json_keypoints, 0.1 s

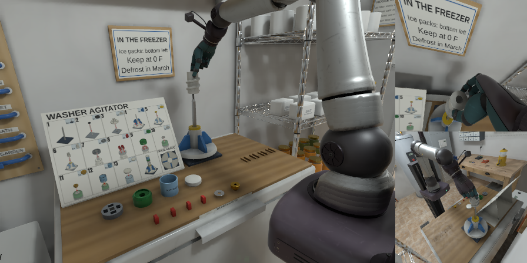R 653 -106 366, 16 31 -94, 86 -50 -1, 24, tips 15 18 124, 15 70 125, 7 45 63, -10 43 56, -22 42 51. Base. Camera -32 487 432, 71 -63 -33, -67 -74 -4
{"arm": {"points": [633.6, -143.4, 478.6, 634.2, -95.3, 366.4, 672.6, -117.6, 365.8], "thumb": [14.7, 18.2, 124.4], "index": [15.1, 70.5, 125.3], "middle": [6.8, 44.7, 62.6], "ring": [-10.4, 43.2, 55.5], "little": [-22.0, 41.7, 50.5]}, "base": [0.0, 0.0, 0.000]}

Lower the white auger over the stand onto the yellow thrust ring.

{"arm": {"points": [633.6, -143.5, 458.8, 640.6, -99.0, 346.6, 665.8, -113.7, 346.1], "thumb": [15.6, 35.6, 121.2], "index": [16.9, 52.8, 120.3], "middle": [6.8, 44.8, 62.5], "ring": [-10.2, 42.6, 55.6], "little": [-21.4, 41.2, 51.3]}}
